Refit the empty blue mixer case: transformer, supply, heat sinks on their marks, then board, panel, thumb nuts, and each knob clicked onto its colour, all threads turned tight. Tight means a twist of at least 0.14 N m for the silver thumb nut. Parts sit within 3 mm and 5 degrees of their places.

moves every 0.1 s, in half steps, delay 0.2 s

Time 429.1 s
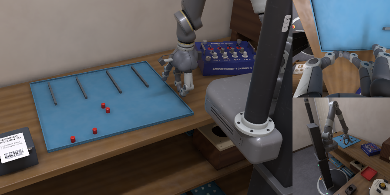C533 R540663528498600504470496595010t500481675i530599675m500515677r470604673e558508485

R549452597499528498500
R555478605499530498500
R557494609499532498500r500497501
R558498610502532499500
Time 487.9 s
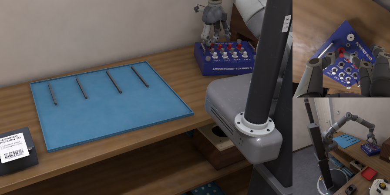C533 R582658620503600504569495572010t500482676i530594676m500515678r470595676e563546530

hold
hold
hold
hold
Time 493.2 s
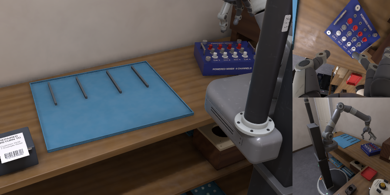C533 R594625592503600503569496572069t500453676i530625657m500545678r470624657e568514504

hold
hold
hold
hold
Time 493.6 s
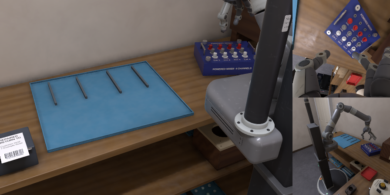C533 R594625592503600503569496572069t500453676i530625657m500545678r470624657e568515504

hold
hold
hold
hold
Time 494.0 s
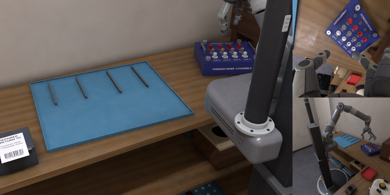C533 R594625592503600503569496572069t500453676i530625657m500545678r470624657e568515504

done
